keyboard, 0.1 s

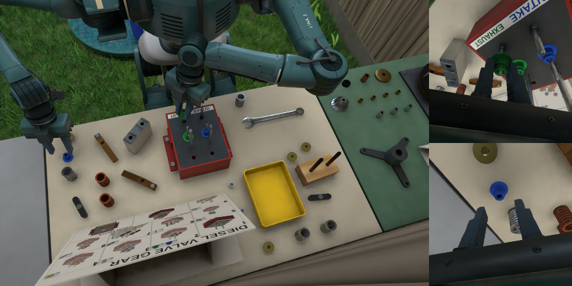R -395 822 361, 1 97 -25, 100 0 7, 41. L -48 746 447, -14 97 -22, 83 -1 -56, 19. Base. Camera 881, 5 90 43, 100 -5 0

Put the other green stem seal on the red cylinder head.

L> f9 x12
